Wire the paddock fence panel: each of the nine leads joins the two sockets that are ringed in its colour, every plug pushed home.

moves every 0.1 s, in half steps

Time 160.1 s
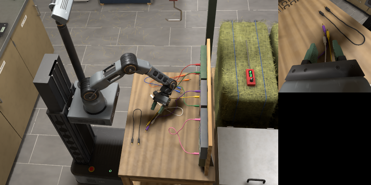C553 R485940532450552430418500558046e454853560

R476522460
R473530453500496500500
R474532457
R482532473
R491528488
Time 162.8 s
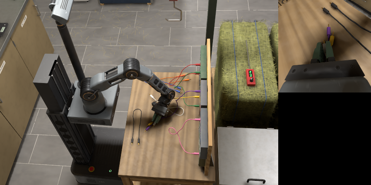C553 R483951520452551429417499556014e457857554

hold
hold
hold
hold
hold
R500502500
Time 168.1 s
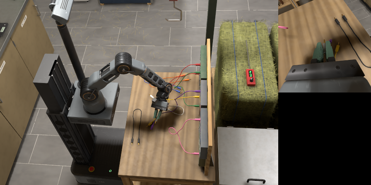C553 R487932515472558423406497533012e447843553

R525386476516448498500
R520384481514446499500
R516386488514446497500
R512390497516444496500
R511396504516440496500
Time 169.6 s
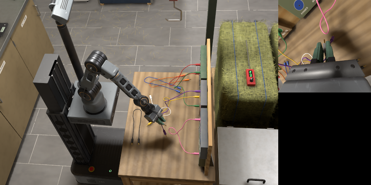C553 R496919498556578472443511419012e414821539

hold
hold
hold
hold
R503504477500494498500
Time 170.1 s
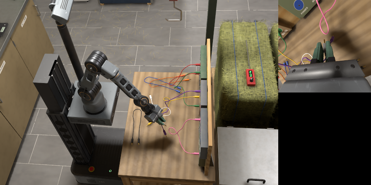C553 R496919498556578472444511418012e414821539

R509508451497486495500
R524514433494480491500
R539516429491476486500
R559518437490474484500
R577518449490474484500
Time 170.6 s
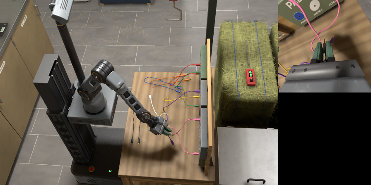C553 R506924481569570480463510408012e422828527

R588520465488474482500
R590520473487476480500
R585520478488480482500
R578518482488482482500
R566516485488486484500
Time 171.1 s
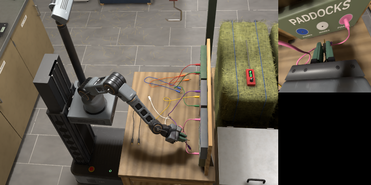C553 R528929474582556488483503401012e436843517

R549512489491490488500
R529506493494494493500
R516502498
R506500499500500498500
hold
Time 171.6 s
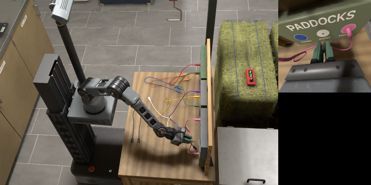C553 R534931473585551489487500401012e440849515

hold
hold
hold
hold
hold
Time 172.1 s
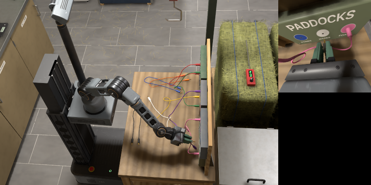C553 R534931473585551489487500401012e440849515

hold
hold
R513500501500498500500
R523498503
R523498503
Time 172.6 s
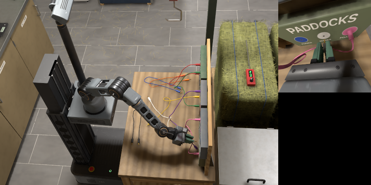C553 R537930473585552489488500401012e441850515

R518498500
R516500498
R516502498
R514498499
R514500499
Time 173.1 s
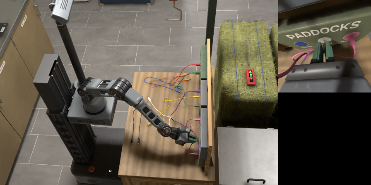C553 R540930472585552489487500401012e443852515

hold
hold
R504502501
hold
hold
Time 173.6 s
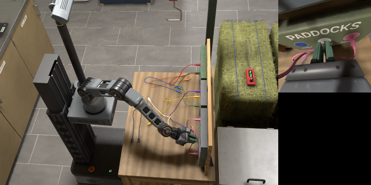C553 R541930472585552489487500401012e443853515

hold
hold
hold
R504502501
R512502499
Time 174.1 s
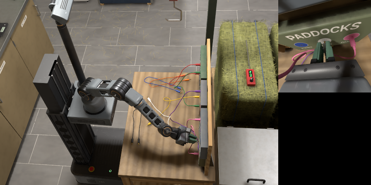C553 R541930472585552489487500401012e443853515

R520502499
R526502498500500498500
R536500498
R534500498499500494500
R520500499
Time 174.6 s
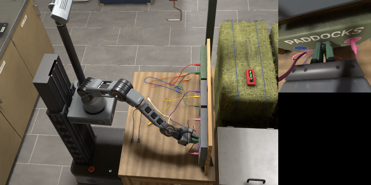C553 R544930472585552489487500401012e445855515

R506500501499500496500
R496500501500498498500
R494500501
R495500503502500500500
R494500501
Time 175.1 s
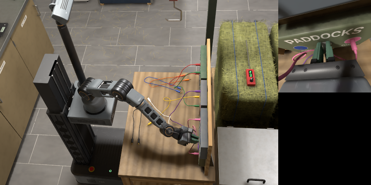C553 R544930472585551489487500401012e445854515

hold
hold
R494500501500500500510
R494500501500500500506
hold
hold
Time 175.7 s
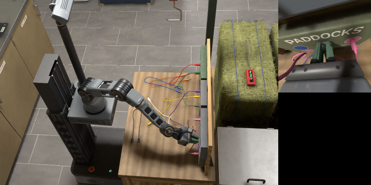C553 R543931472585551489487500401017e444854515

hold
hold
R498502500
R486502501
R476500502
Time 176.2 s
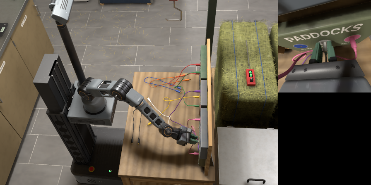C553 R542931472585551489487500401018e444853515

R482498500
hold
hold
R500502502500500502482
hold
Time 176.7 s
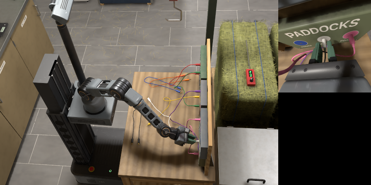C553 R539931472585552489487500401018e443852515

hold
hold
hold
hold
hold
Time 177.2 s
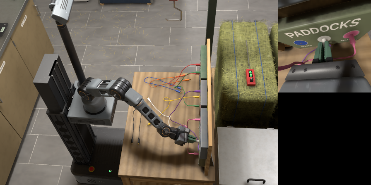C553 R539931472585552489487500401005e443852515

R504500499
R510500498500500498500
R526500496
R538498495499500496500
R542498494
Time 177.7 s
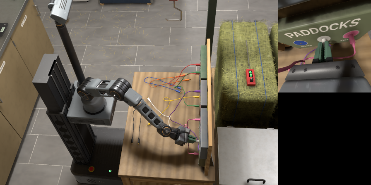C553 R539931472584553489487501401006e443853514

R536498496
R516500498
R500500500499500496500
R496500501
hold
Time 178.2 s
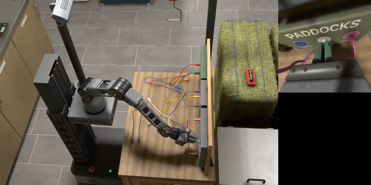C553 R540931472585551489487500401006e443852515

R498500500
R498500499
hold
R498500499500500500521
hold
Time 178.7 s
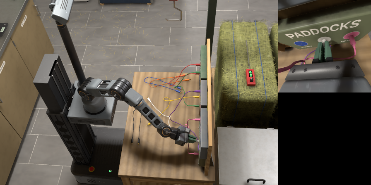C553 R540931472585551489488500401006e443852514

hold
hold
hold
hold
hold
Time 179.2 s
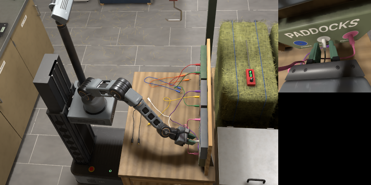C553 R539931472585551489487500401027e443852514

R500500502
R497496503
R481478506
R463454509
R454426515502500500500
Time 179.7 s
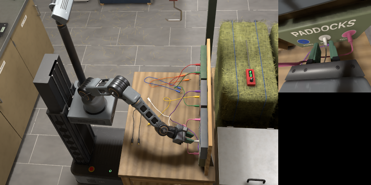C553 R535926473585551489487500401027e439847516

R455412521506500499500
R456402523505500497500
R456398523505500495500
R456398524507500494500
R456402531507502496500
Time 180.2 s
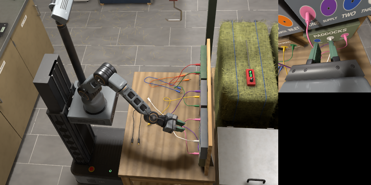C553 R523900480587548491487506401027e423829525

R459408544505502497500
R469418563507500496500
R489440585510498498500
R509460601510498500500
R525480607511498502500
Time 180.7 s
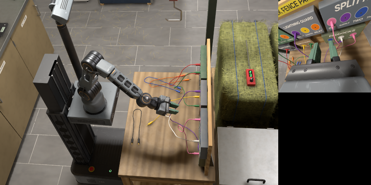C553 R518882498588547494487513402027e409820539

R535492607511498502500
R545500605511498504500
R550506599511498504500
R556514590511498502500
R559520577509498502500
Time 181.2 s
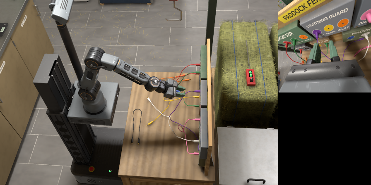C553 R530882525587549500487522403027e414821544

R555524553507500503500
R544524529504500501500
R527518510
R513510503
hold
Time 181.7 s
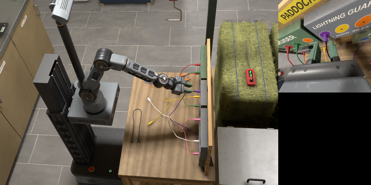C553 R540887533587550502487526404027e423824545

hold
hold
R516508498
R532516497
R540520497
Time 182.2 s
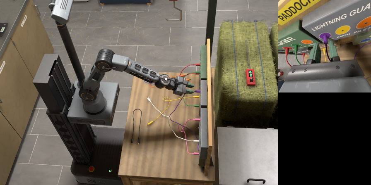C553 R544889533587550502487526404027e426826545

R536516496
R528512498
R520508497
R510504498
hold
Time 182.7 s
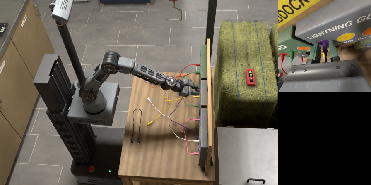C553 R550892532587550502487526404027e433830544

hold
R500498500500500500473
hold
hold
hold
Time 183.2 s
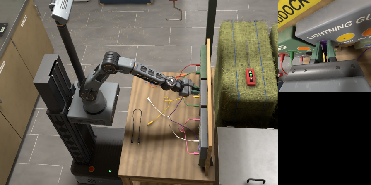C553 R550892532587550502488526404013e433830544

hold
hold
hold
hold
R490500500
R476500503
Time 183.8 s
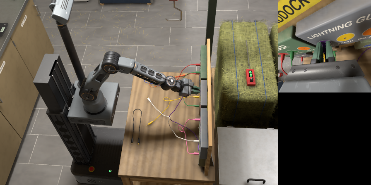C553 R550892532587549502488526404011e432830544

R462500505
R452500505
R454500505
R464502504
R478502503
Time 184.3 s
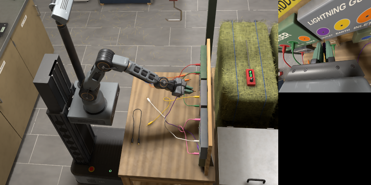C553 R540892533587550502487526404011e425826545

hold
hold
hold
hold
R474484496
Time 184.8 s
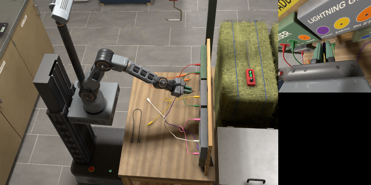C553 R539892534587550502487526404011e424825545

R446466490500498500500
R423448485500496500500
R416442484500494500500
R414438485500494500500
R414434485
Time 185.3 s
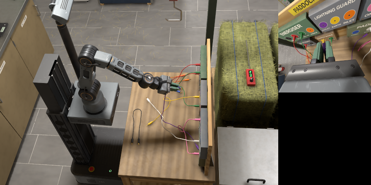C553 R518877530587549505491525404011e404818547

R412430483500496502500
R412430485500494502500
R414426485
R422422483500496500500
R436414482500494502500
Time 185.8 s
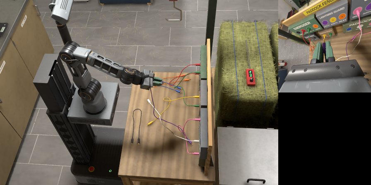C553 R495857526587549509495525403011e379816555

R454406480502494501500
R473404480500496500500
R485406481500496500500
R492412481500496500500
R494418483500496500500
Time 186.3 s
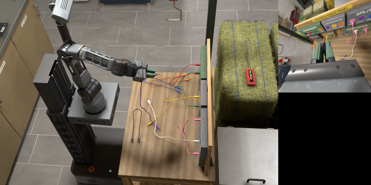C553 R489833521586550513499526403011e375817559

R495424487500496500500
R497430488500496500500
R497434488
R497440488500498500500
R498444492
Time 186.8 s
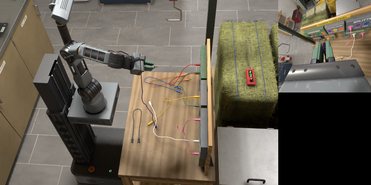C553 R488814518585550515502526403011e380816557

R499450494500498498500
R498454492
R498456492500498500500
R501462494
R501464496500498500500
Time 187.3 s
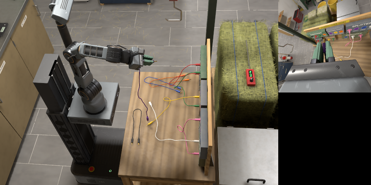C553 R488803516585550516503526403011e384816553

R499466496
R499472496
R500480498502498500500
R500486498
R500490498
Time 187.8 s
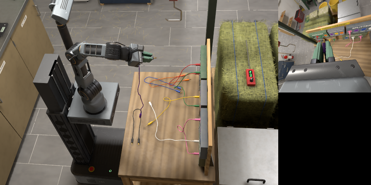C553 R487797516585550518504526404011e388816551

R502494500
hold
R500500500
hold
hold
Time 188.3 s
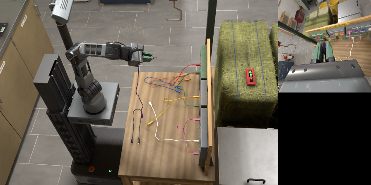C553 R487796516585550517504526404011e388816551

hold
hold
hold
hold
hold
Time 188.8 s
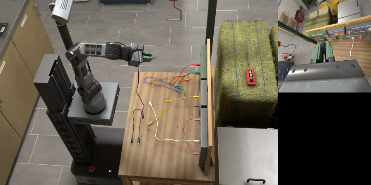C553 R487796516585550517504526404011e388816551

hold
hold
hold
hold
hold
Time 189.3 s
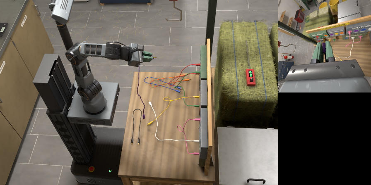C553 R487796516585550517504526404011e388816551

hold
hold
hold
hold
hold
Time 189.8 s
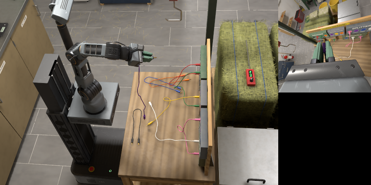C553 R487796516585550517504526404011e388816551

hold
hold
hold
hold
hold
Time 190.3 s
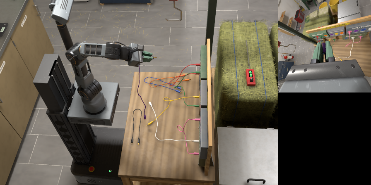C553 R487796516585550517504526404011e388816551

hold
hold
hold
hold
hold
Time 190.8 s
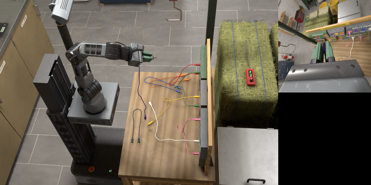C553 R487796516585550517504526404011e388816551

hold
hold
hold
hold
hold
hold
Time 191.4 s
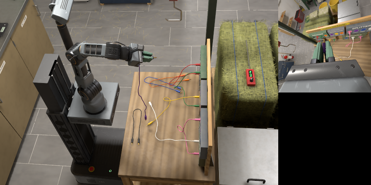C553 R487796516585550517504526404011e388816551

R498508474
R496518448500502500500
R495524435502504500500
R494524438
R494522440502502500500
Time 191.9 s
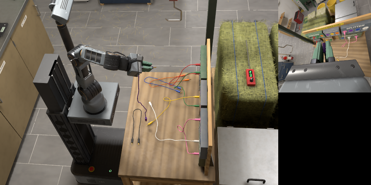C553 R486801502585549516503527404011e391816548

R495524435502504500500
R496524437
R494522440502502500500
R494522438502504500500
R496524439
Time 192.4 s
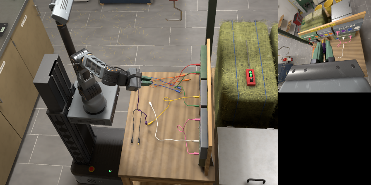C553 R484807485586549515500529404011e395817541

R494524440502502501500
R494522440502502501500
R496522437502504500500
R497526443
R500544465500504500500
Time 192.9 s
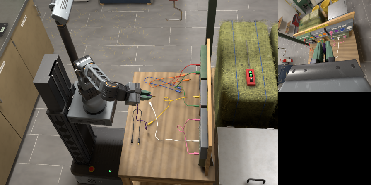C553 R483814469586549514498531405011e400819531

R506564488502504500500
R512572506
R519572510502502501500
R529574520
R539574536502504500500
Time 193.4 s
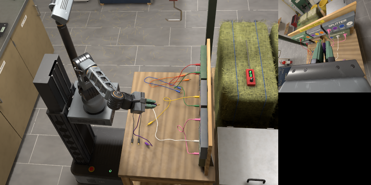C553 R488834472587548513496532405011e399818534

R544576547
R545574551
R546572557502502501500
R548568565502504501500
R547564569
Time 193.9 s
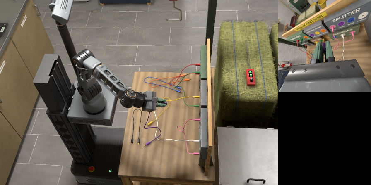C553 R502853487587548511493534406011e399817540

R547562569502502500500
R546558567502502500500
R547558569502502500500
R548558573502504500500
R548556575
